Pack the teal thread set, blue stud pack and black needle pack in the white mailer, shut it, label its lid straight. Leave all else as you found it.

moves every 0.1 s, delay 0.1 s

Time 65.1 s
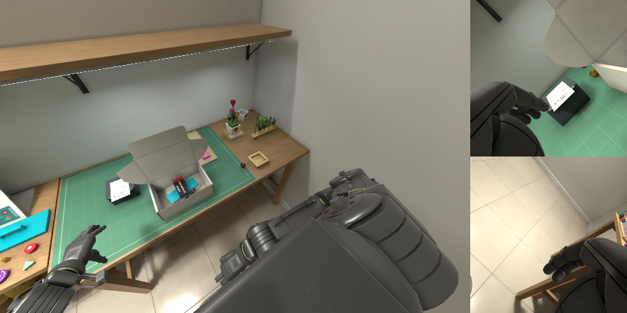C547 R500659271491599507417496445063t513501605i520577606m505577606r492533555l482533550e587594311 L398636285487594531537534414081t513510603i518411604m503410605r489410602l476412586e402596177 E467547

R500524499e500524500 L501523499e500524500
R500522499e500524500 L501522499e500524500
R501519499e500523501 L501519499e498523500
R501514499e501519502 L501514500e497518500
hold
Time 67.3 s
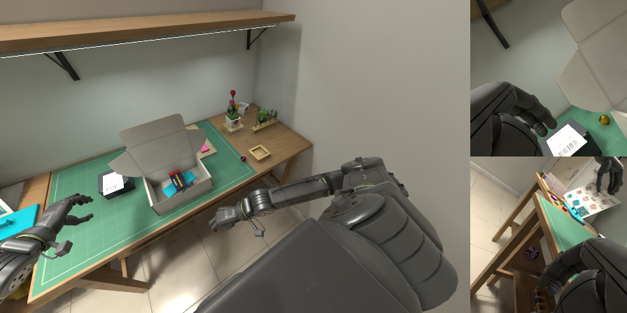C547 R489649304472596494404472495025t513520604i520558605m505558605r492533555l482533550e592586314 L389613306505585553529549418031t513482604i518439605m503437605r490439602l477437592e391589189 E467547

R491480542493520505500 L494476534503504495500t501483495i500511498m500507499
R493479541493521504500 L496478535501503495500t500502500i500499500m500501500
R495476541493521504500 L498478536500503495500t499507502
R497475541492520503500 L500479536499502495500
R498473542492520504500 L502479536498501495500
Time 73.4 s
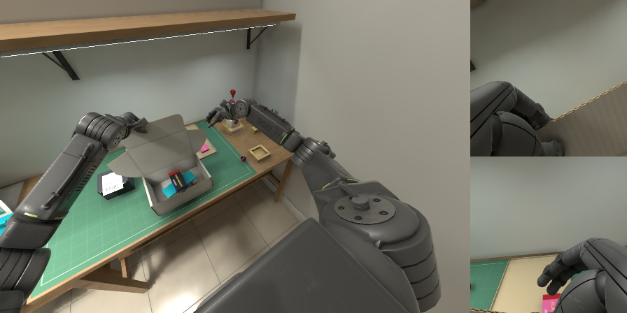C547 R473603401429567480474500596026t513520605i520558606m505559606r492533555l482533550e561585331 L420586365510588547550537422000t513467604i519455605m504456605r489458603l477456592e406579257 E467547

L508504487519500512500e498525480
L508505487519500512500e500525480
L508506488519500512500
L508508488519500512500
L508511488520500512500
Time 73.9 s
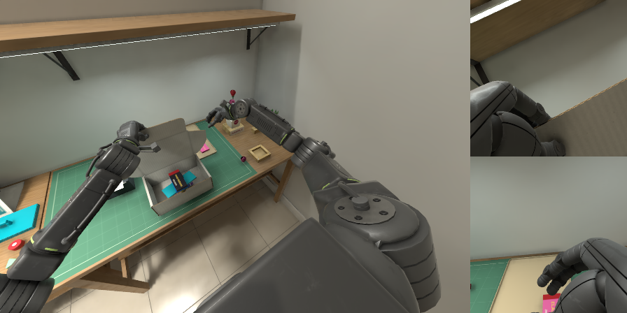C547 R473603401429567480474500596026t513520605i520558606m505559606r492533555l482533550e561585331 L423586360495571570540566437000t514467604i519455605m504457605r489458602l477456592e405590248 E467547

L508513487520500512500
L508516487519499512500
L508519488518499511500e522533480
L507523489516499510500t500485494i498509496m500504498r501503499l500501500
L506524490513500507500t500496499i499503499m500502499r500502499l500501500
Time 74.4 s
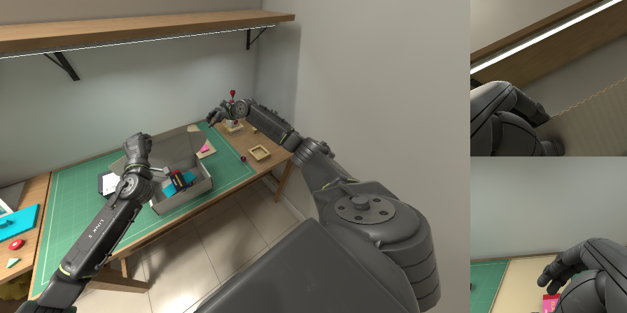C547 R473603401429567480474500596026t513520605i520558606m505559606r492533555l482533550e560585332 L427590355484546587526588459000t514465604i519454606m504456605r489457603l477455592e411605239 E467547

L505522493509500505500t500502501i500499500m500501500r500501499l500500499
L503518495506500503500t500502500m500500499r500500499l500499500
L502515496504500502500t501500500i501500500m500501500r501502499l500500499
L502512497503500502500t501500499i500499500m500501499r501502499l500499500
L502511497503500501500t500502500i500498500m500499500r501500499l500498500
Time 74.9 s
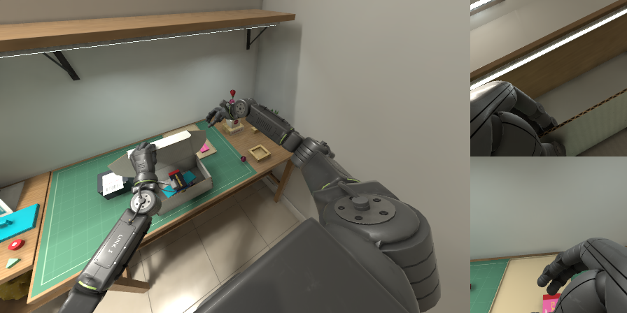C547 R473603401429567480474500596026t513520605i520558606m505559606r492533555l482533550e560585332 L429597352481533592519594470002t513468604i519453606m504454606r489454603l477454591e418612234 E467547

L501510497502500501500t500505500i500495500m500496499r500498499l500495500
L501510497502500501500t500503500i500498500m500498499r500500499l500498500
L501511498t500504500i500496500m500495499r501495499l500494500
L501511498502500500500i499498500r501496499l499495500
L501511498502500500500t499504500i499496500m499494499r501494498l500492500
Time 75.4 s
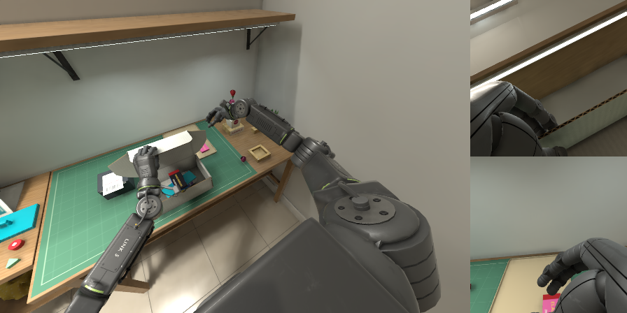C547 R473603401429567480474500596026t513520605i520558606m505559606r492533555l482533550e560585332 L430601351480530593517595473012t513472604i519448606m504447605r489447603l477448592e419614232 E467547

L501510498m499497499l500494500
L500510498501500501500t499505500i499496499m499496499r500496499l500493500
L500510498l500497500
L500510498501500501500t500505501i499496499m500496500r500496499l500497500
L500510498t500504500i499497499l500498500
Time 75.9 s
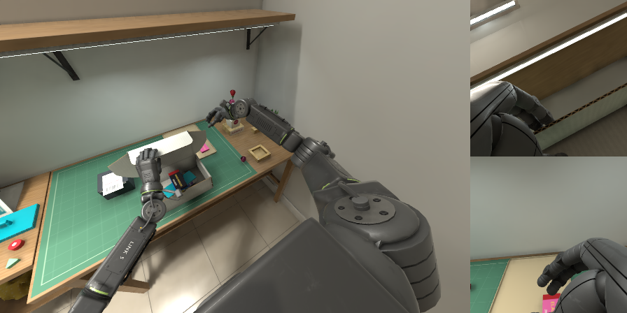C547 R473603401429567480474500596026t513520605i520558606m505559606r492533555l482533550e560585331 L430604350480527594515596476026t512478604i518440605m503439604r490438601l477440592e419614231 E467547

L500510498t500505500i499496499m500497500r501497500l500497500
L500510498501500500500t500504500m500498500l500497500
L500510498t500505500i500497500m500498500r501498501l500496500
L499510499t500505500i500496500m500498500r500498500l500495500
L499510499500500500500i500496500m500498500l500495500
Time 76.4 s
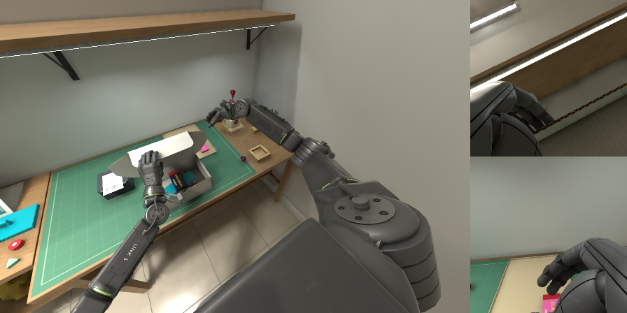C547 R473603401429567480474500596026t513520605i520558606m505559606r492533555l482533550e560585332 L431608349479525595514596478039t512484605i517434605m503432605r490431602l477434592e420614231 E467547

L499510500t500504500i501496500m500499500r500499500l500496500
L499511500500500500500t500504500i501499501m500499500
L499510500t500505500i501499501r500500501l500498500
L499511501500500500500i500499501m499500500r500500501l500498500
L498511501t500504500i500498500m499500500r500500501l500497500
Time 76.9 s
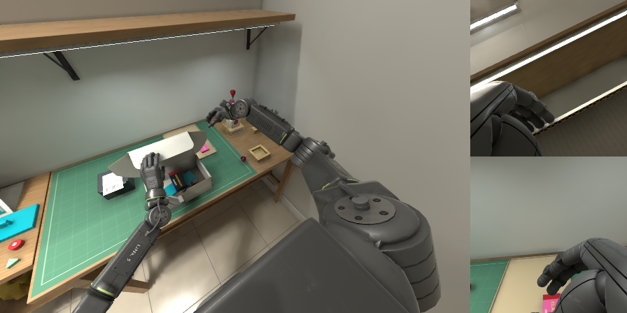C547 R473603401429567480474500596026t513520605i520558606m505559606r492533555l482533550e560585332 L431612350479524595514597478051t512491605i518429605m503426605r490425602l477428592e420614232 E467547

L498511502500500500500t501504500i500497500m499500500r499500500l500497500
L497512502t501504500i500497500m500501500r500501500l500497499
L497513503t500505500i500496500m501500500r500501500l500497499
L497513503m501502500
L497509503t500502500
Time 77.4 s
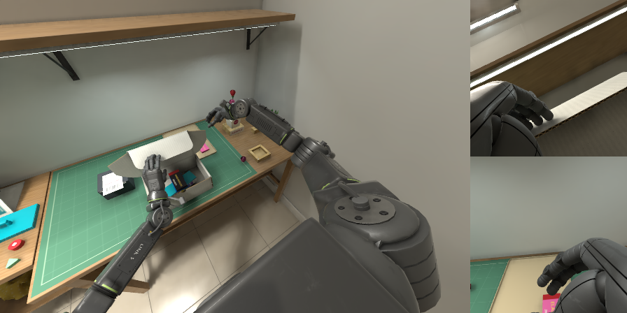C547 R473603401429567480474500596026t513520605i520558606m505559606r492533555l482533550e560585332 L430617351479523595513597479061t513497605i518425606m503421605r490420602l477425592e421614233 E467547

Lm500504500r500504500
Lr500505500
L499501499m500505500r500505500
Lr500505500
L499500499m500505500r500505500
L500494495r500505501
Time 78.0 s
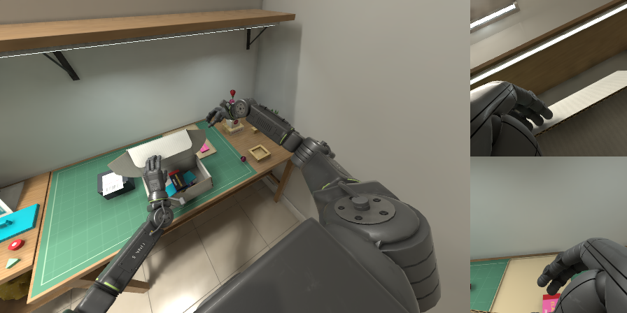C547 R473603401429567480474500596026t513520605i520558606m505559606r492533555l482533550e560585331 L430618351479524595513597479062t513498605i518424606m504422605r490422602l477423591e421614234 E467547

L502485491498499498500r500505501
L504474486496499496500m499503500
L505465483494499494500
L505457483495499490500m499500500
L505453485495499486500t500498500i500502500m500504500r500501500l500503501e503504492
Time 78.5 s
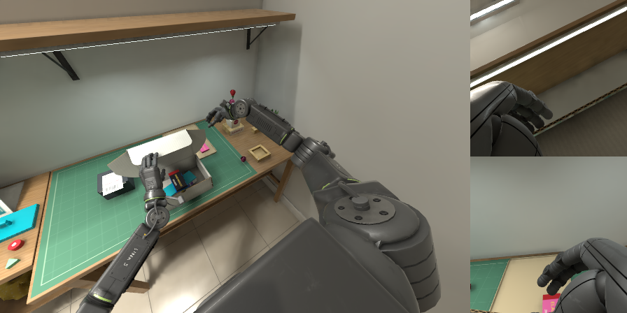C547 R473603401429567480474500596026t513520605i520558606m505559606r492533555l482533550e560585331 L431609346480530593519595473060t513498605i518424606m503426605r490426603l477423591e421616228 E467547

L502453490496498483500t500492500i500508500m500508500r500499500l500508501e501500502
L499456494496498481500t500489500i500511500m501512500l500512500e498495510
L493461498495498480500t500489500i500511500m500512500e493491514
L487466500493499480500t500489500i500511500m500505500
L479471502491500480500t500497500i500506500m500504500
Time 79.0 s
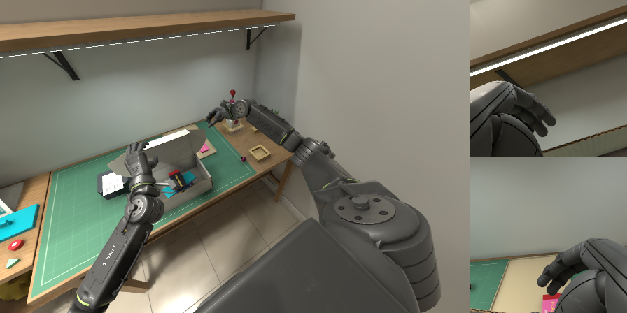C547 R473603401429567480474500596026t513520605i520558606m505559606r492533555l482533550e560585331 L431590343487542590544583467037t513487605i518435606m503439605r490425603l478436592e420616228 E467547

L473476503489501481500t500497500i500504500l499503500
L467482504488502482500m500501500
L462487504488503483500t500492498i500505499m500502499
L458494504488503482500t500499500i500501500m500501500r500504500
L454499504488503482500t500493499i500504499m500502500r500510500e471472501
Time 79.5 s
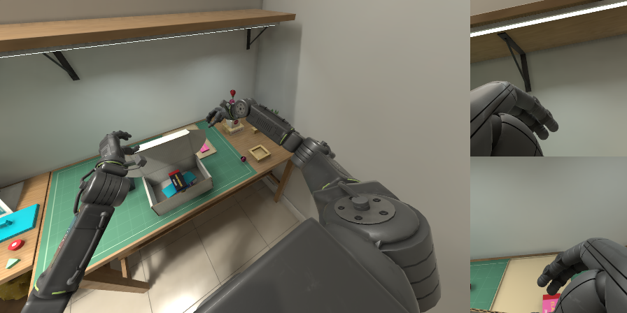C547 R473603401429567480474500596026t513520605i520558606m505559606r492533555l482533550e560585331 L418582346504558581564561453025t513479604i518443605m503442605r490425603l477439592e411606234 E467547

L452506502489503481500t500501500i500498500m500499500r500512500e473474497
L450512500490503481500t500501500m500499500r500511500e475476493
L451520496490502481500r500507500
L452526492490502481500
L455533488490502481500
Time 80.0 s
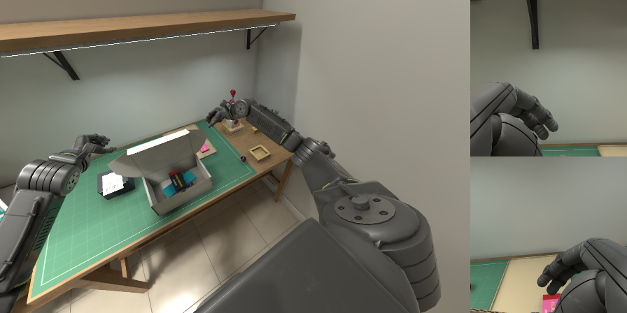C547 R473603401429567480474500596026t513520605i520558606m505559606r492533555l482533550e561585331 L397588346526567570576531442026t513480604i518441605m503441605r490440603l477439592e399596232 E467547

L458535485490502482500
L465532485492502484500
L473526487493502488500
L485516491496501492500
L494507495
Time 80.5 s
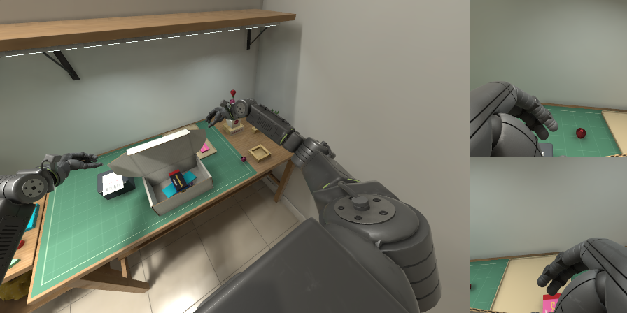C547 R473603401429567480474500596026t513520605i520558606m505559606r492533555l482533550e561585331 L381602340545567560578504437026t513480604i518441605m503441605r490440603l477439592e394591227 E467547

hold
hold
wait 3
L501500500
L502500500
hold
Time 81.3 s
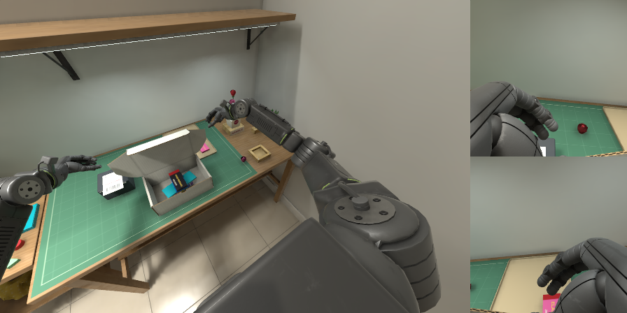C547 R473603401429567480474500596026t513520605i520558606m505559606r492533555l482533550e561585331 L381603340546566559578502437026t513480604i518441605m503441605r490440603l477439592e394591226 E467547

L501499499
hold
hold
R494504494500500501500t500501500i500499500m500499500 L506504501t500499500r500502500l500501500
R489509489501500501500 L512509504499499500500t501492499i500504500m500502500
R485512487501500501500 L516513506t500498500i500501500m500501500
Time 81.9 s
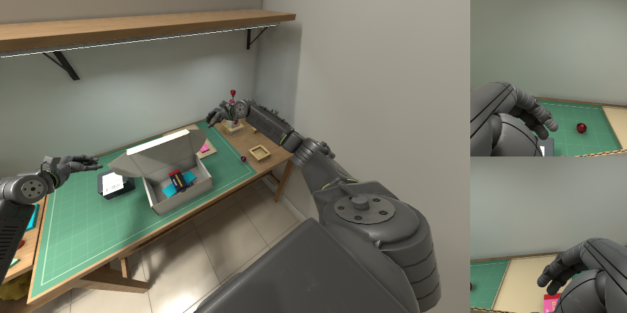C547 R472604400428567480474500596026t513520605i520558606m505558606r492533555l482533550e561585331 L382604341546566559578502437026t513480604i518441605m503441605r490441603l477440592e394592227 E467547

R486513488e494506498 L516514508t501491498i500505499m500503499
R487513490e493505499 L515513508t499503501i500499500m500500501
R488512491 L513512507m500500501
R492507493 L508508504
hold
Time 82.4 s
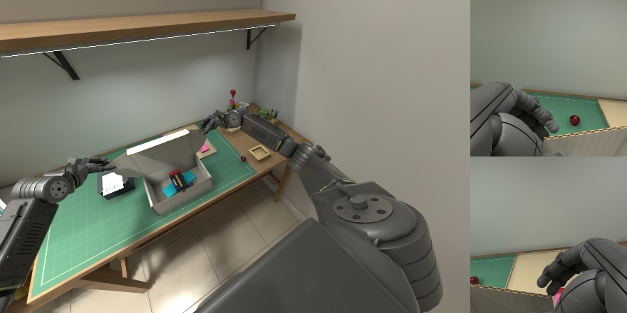C547 R466610396428567481474499596025t513520605i520558606m505558606r492533555l482533550e559588330 L388610344546567559578501438022t513477604i518443605m503443606r490442603l477440592e398595230 E467547

Lt500501500
Rt500504500i500496500m500496500 Lt500496500i500502501m500504500r500504500l500503500
Rt500506500i500494500m500494500 Lt500494500i500504501m500506500r500506500l500505500
Rt500506500i500494500m500494500 Li500505500m500506500r500506500l500505500
Rt500506500i500494500m500494500 Lt500495499i500508499m500506499r500506499l500505500
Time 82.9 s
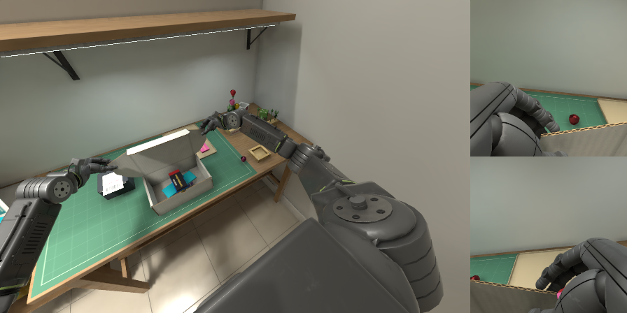C547 R465610395428567481474499596016t513524605i520553606m505554606r492533555l482533550e558589330 L388611345546567559578501438016t513475605i518445606m503447606r490447603l477443592e398595230 E467547

Rt500506500i500494500m500494500 Lt500495500i500507500m500506500r500506499l500505500
Rt500506500i500494500m500494500 Li500506500m500506500r500506500l500505500
Rt500506499i500493499m500494499 Lt500496500i500506500m500505500r500505500l500505500
Rt500506499i500494499m500494499 Lt500498500i500506500r500501500l500506500
Rt500506498i499497499m500496498 Lt501492497i500505498m500502498r500502499l500508500
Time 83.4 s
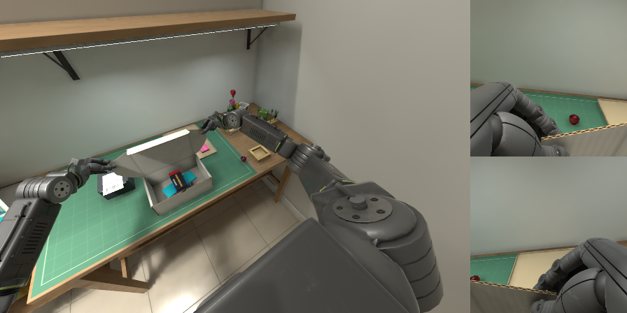C547 R465610395428567481474499596002t513531605i520545606m505547606r492533555l482533550e558589330 L388611345546567559578501438004t512470605i518454606m503454606r490453603l477450592e398595230 E467547

Rt501513495i498496498m499493496r500501498l500500498 Lt502484493i499507496m500504497r500503499
Rt503521491i497493496m499490494r500500497 Lt503479491i499508495m501505497r500504498
Rt503521491i498492496 Lt502486495i499504497m501503498r500503499
R501499498i498491496m499489494r500500498l500500498 L501499497500499500500t502486495i500506497m501504498r501504499
R503500494501505501500r500500498 L505499494501495501500t502484494i499507497m500505498
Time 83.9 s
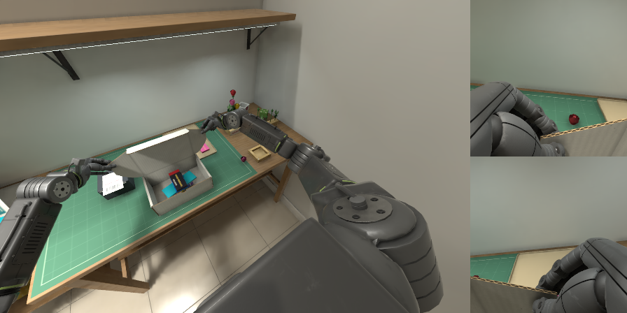C547 R465611395428567481474499596000t513534604i519543605m507545606r492533553l482533548e558589330 L389611345546567559578501438000t513467604i517457605m504454605r489453602l477458592e398595230 E467547

R506500488501510501500r500500498l501500498 L509500490502490501500t502482492i499509496m500506497r501504498
R508501481502516502500r500500498l501501498 L514500485503484501500r501505498
R509501476503519503500 L517501483504481501500m500507497l500501500
R507502474504519503500r500500498l500500498 L520501483504481502500r501505498e521525490
R504503474504517504500 L522503485505483502500e523524493
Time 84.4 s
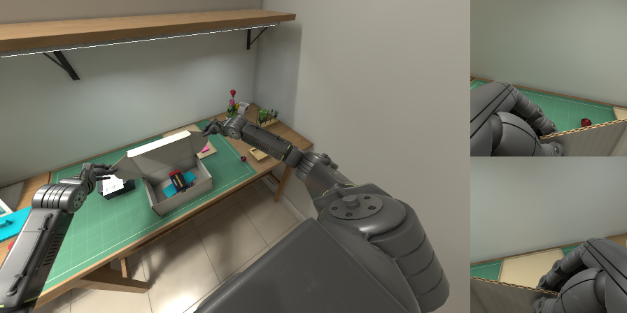C547 R468611390424565498493496600000t513534604i519543605m508545605r492534550l483534545e564593326 L393611340532565569589505455000t512467604i517457605m503454605r489452603l477459592e402602226 E467547

R502504473504515504500m496488493r500501498l500500498 L524503487505484502500e526524496
R501505472504514504500 L525504488505485502500e529524498
R498506472504513503500 L525505490505486502500t502483493i500511495e529522500
R496506473503512503500m499490495r500501499l500501500 L525506493505488502500
R493507474503511503500 L526506495505489502500r500501500
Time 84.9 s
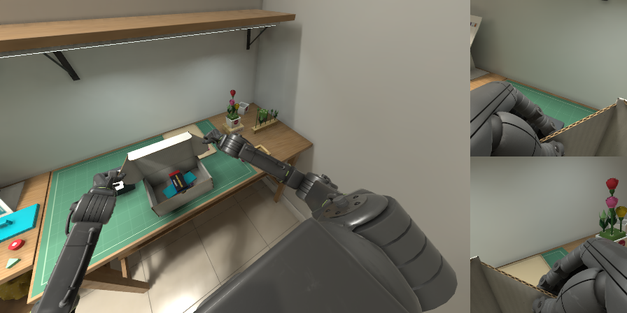C547 R469612379423560520517489598000t513534604i519544605m505544604r492534548l482534543e565605315 L402612335511561579597511478000t513466603i516456605m503456605r490456601l477459592e413613223 E467547

R491507475503510504500 L527506497504490501500
R489507476504509503500e484520478 L526507500504492502500m500504499
R488508477504507503500 L525507501504494502500
R490511478506505503500 L523510500505495504500
R493514479508503504500t498520491m498492496r499501499 L520514497507497506500t498483492i500512495m501502498r500501500
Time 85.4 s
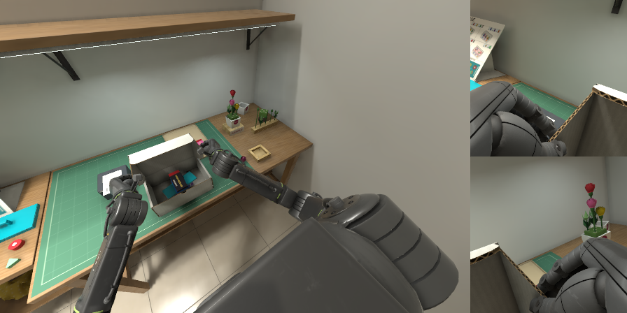C547 R466615370424554535532485594000t516533605i519546606m507544605r492535547l482535543e559615305 L412615334498555583599515492000t515467604i516454605m503457605r490457601l477459592e425619225 E467547

R497518481511501505500 L517518493509498509500
R501521483513500505500 L514521490510500511500t496484493
R503524485514499504500t496520491i499487495 L512523490510501512500e509507480
R504525487514498503500 L509524490509502512500e505504482
R505524490514498502500t495520491m498493496e504507474 L506524490507501511500e503503484
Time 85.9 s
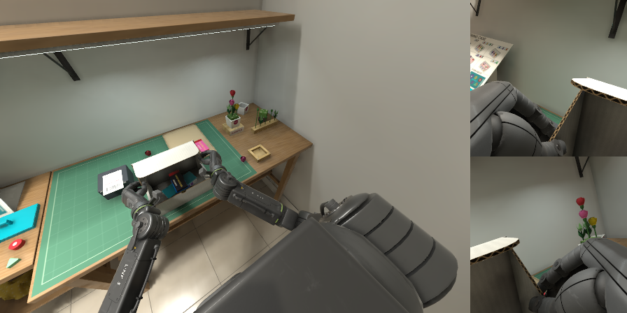C547 R467620364422542546537472588000t517533604i519548606m506544605r491536547l482535543e559622291 L417620331487543590596529499000t515466603i516452606m504456605r490457601l477459592e433624219 E467547

R505521492512498501500 L503522490506501510500t495485493i501515494r500501500
R504515495507499500500t493520490i497488495m499497498 L502516493
Rt492521490m500501501 L501509497501501503500
R501504499 Lt494484493m500501500
Lt493483493i500515494r500501500
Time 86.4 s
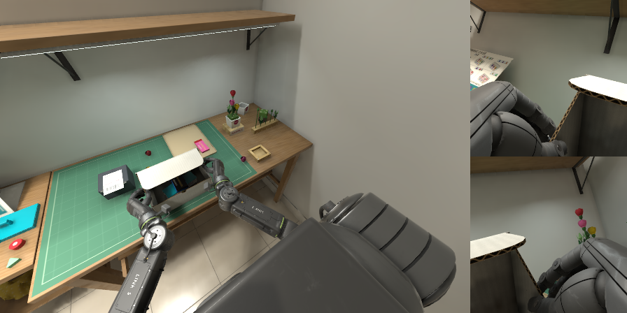C547 R469627362421532552538459583000t518532604i520548606m504540603r491536547l482535543e560624282 L418627328483532593591541503000t516467604i516453606m504458603r490458601l477459592e434625214 E467547

Rt491520491i498487495m500495497
L500500500500500500500
hold
Rt489521490 L500500500
Lt493482492m499500501r500501500
L500499499500500500500
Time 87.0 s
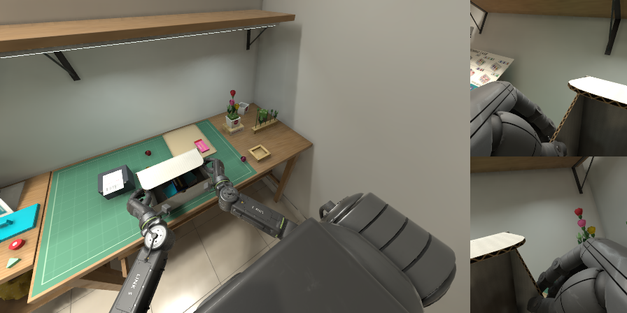C547 R470627362421532552539460583000t518532605i521548606m505540603r491536547l482535543e560624282 L418627327482532593591541504000t514467604i516453605m504458604r490459601l477459592e435625214 E467547

Lt493483492m500503498
hold
L500500499
Lt495483493m500502499r500501500
Lt496492497i501507498m500501500
Lt499500500i500499500m500500501r500499500
Lt500501500m500499500r500498500l500499500
Rm500497498 Lt499501500i499498500m500497500r500497500l500498500
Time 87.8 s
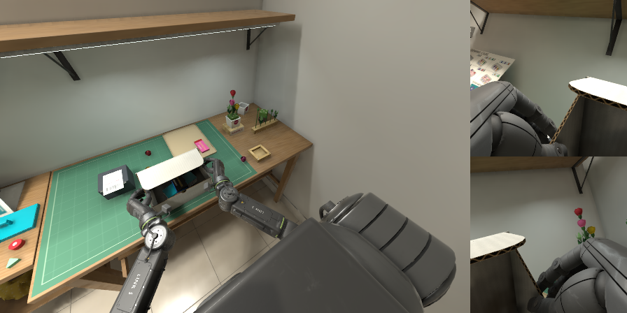C547 R470627361421532552539460583000t518532605i521548606m505540603r491536547l482535543e560624282 L418627327481531593591541505001t514470605i516453606m503459604r490460601l477459592e435625214 E467547

Lt499501500i500498500m500496500r500497500l500497500
Lt499503500i500497500m500496500r500496500l500496500
Lt499509500i500490500m500488501r500485501l499487500
Lt498515499i501488500m500488501r500482501l499484500
Lt498514499m500487501
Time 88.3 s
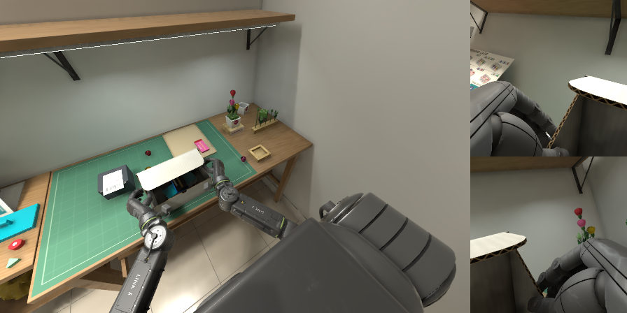C547 R470627361421532552538460583000t518532605i521547606m505540603r491536547l482535543e560624282 L418627327482532593591541504016t514476605i516446606m503450604r490450602l476450592e435625214 E467547

Lt499506500m500491501r500492500l500491500
Lt500499500i501498500l501494500
Lt500496500i501501500m500499500r499500500l501497500
L500501498t500502500i501495500m500495500r500495500l501494500
Ri497489496m499498499 L498502496499502500500t500510500i500490500m500490500r500490500l500489500
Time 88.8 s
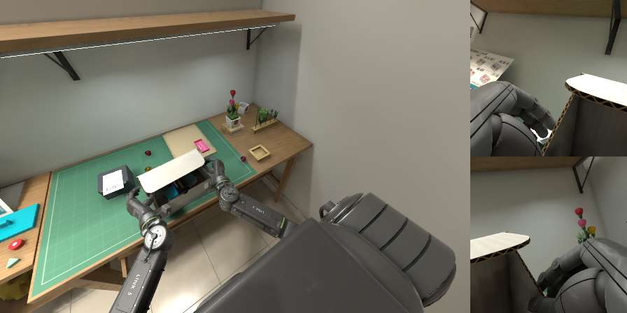C547 R470627361421532552538460583000t517532605i521547606m505540603r491536547l482535543e560624282 L418627327482532593591541504031t513483604i517439606m503439605r490439602l477437592e435625214 E467547

L498501490498502500500t500515500i500485500m500484500r500484500l500486499
L501498484t500518500i500483500m500483500r500485500l500485496
L503493478499502500500t500517499i500486500m500483500r500485500l500488495
L503489473499503500500
L499483474497508499500i500494499r500493499l499494497
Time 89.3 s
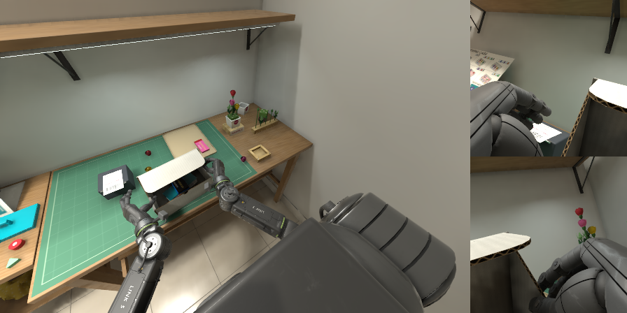C547 R470627361421532552538460583000t516533604i521547606m504540603r491536547l482535543e560624282 L418626321484534593591541500076t512505604i518416606m503416606r490417603l477418589e433625208 E467547

L495478479495513498500i500497499
L492475488493518498500r500498500e455478479
L492474494492520498500e448472486
R500502500 L493474499491520498500e447467493
L495474502491520497500e448463499
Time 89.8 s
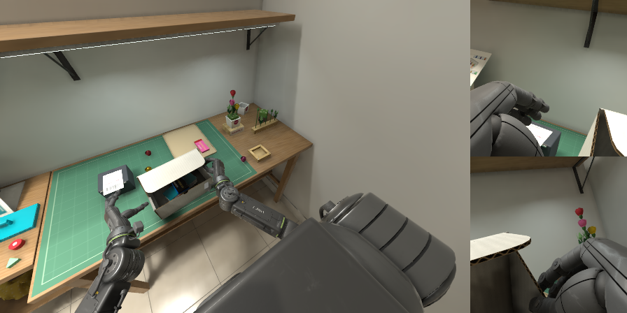C547 R470627362421532552538459583000t516533604i521547606m504540603r491536547l482535543e560624282 L417616314507543590590537476081t512508604i518413605m503413605r490412602l476413586e419618197 E467547

Rt490519491i497488495m500497499 L497474506489519497500
L499474510488518498500
Ri497486495 L502476518486516499500
R500502500500499499500 L505478526484515499500
L509480534482514499500
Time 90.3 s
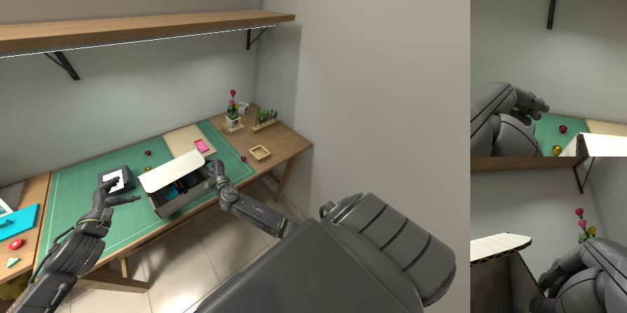C547 R470627362421532552538459583000t516533605i520547606m504540603r491536547l482535543e561624282 L417606319532557576580527446081t512508604i518413605m503413605r490412602l476413586e398601201 E467547

Rt490520491i497488495m500498499 L512483540482513499500
L515488541481513499500
L518494538481512499500
Ri498486494 L520501533480511499500
L521505529480510499500e508479550
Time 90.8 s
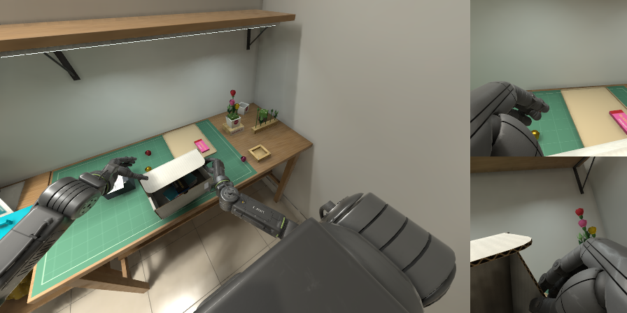C547 R470627361421532552538459583000t516533605i519547606m504540603r491536547l482535543e561624282 L423601335546575549567507426081t512508604i518413605m503413605r490412602l476413586e391588225 E467547

Ri498487495 L521508527480510499500e512480548
Ri496489495m500496497 L521510525481510499500e516482546
L520510520483508499500
L517509516486507500500
Ri497488495 L512506510490504500500
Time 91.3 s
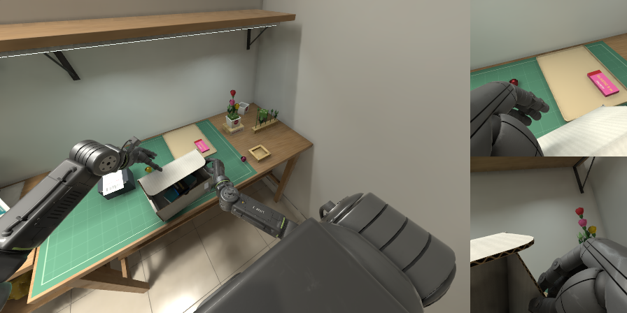C547 R470627361421532552538459583000t516532605i520546605m505540603r491536547l482535543e561624282 L432606345552584517555482419081t512508604i518413605m503413605r490412602l476413586e397580246 E467547

L506502505495502500500
hold
hold
L501500498t500499501i500501501m500501500r500502500l500501501
L503503495501497501500t500500501m500500499r500500499l500501500
L505507491501494501500m500501500
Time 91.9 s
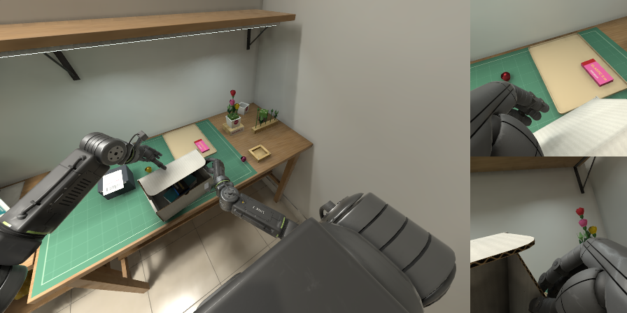C547 R470627361421532552537459583000t516532605i520546605m505540603r491536547l482535543e561624282 L434607347553584510553477418081t512508604i518412605m503413605r490413602l476414587e400578252 E467547

L506510489502493501500r500499500
L507511488502492501500i500498499r500501500l500499500
L507510488502492501500t500495502i500499500m500502500
Rt496515494i498491497m499496498 L507509488501493501500t500499501m500500499r500501500
Rt497505498i500497499m500499499 L505506492501495501500t500495502i500501500m500501500
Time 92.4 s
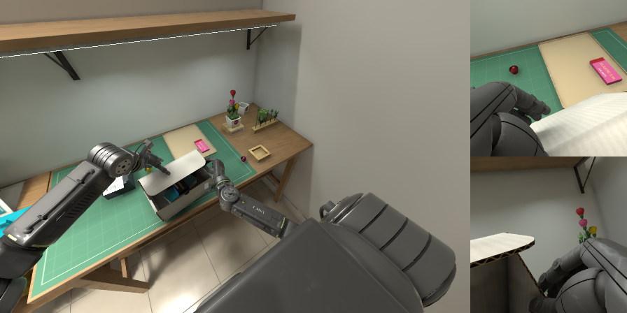C547 R470628361421532551537459583000t516532605i520546605m505540603r491536547l482535543e561624282 L437611343550585518562480424080t513508604i518416606m503414605r490413602l476413586e399582248 E467547

Rt500499500i500501500m500501500 Lt500502499i500499499m500499500
Rt500499500i500501500m500502500
Rt499498500i500502500m500503501 Lt499503499
Rt499498500i500502500m500503501 Lt499501500i500499500
Rt498495500i500506500m501508501r500499501l500500501
